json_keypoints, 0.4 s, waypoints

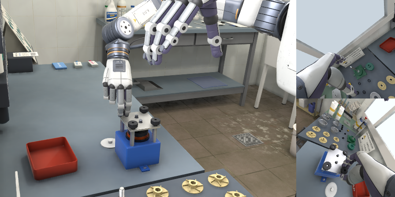R 546 -226 140, 0 1 -100, 28 96 1, 20, tips 15 30 125, 24 64 126, 6 65 125, -10 40 66, -22 39 59. L 572 116 391, 0 0 -100, -100 0 0, 96, tips 15 12 123, 21 -106 124, 4 -106 125, -13 -107 122, -28 -104 102. Base. Camera 819 528 505, -39 -84 -38, -92 39 6
{"right": {"points": [546.1, -226.8, 259.5, 540.6, -245.5, 139.4, 551.7, -206.8, 139.6], "thumb": [15.1, 29.7, 124.8], "index": [24.3, 64.5, 125.8], "middle": [6.0, 65.3, 125.5], "ring": [-9.8, 40.1, 65.6], "little": [-21.7, 38.8, 59.5]}, "left": {"points": [572.1, 116.3, 510.8, 514.1, 116.2, 390.8, 630.1, 116.2, 390.8], "thumb": [15.1, 12.0, 123.1], "index": [21.1, -105.7, 124.2], "middle": [4.0, -106.2, 125.3], "ring": [-12.5, -106.9, 121.5], "little": [-28.1, -104.4, 102.2]}, "base": [0.0, 0.0, 0.000]}

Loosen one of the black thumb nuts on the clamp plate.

{"right": {"points": [546.6, -227.8, 259.3, 545.0, -238.6, 139.3, 547.1, -216.5, 139.3], "thumb": [16.8, 49.4, 118.0], "index": [22.1, 53.5, 122.2], "middle": [6.0, 55.9, 121.8], "ring": [-9.8, 40.1, 62.6], "little": [-20.7, 38.8, 56.5]}, "left": {"points": [572.1, 116.1, 510.7, 514.1, 116.0, 390.7, 630.1, 116.0, 390.7]}, "base": [0.0, -0.1, 0.000]}
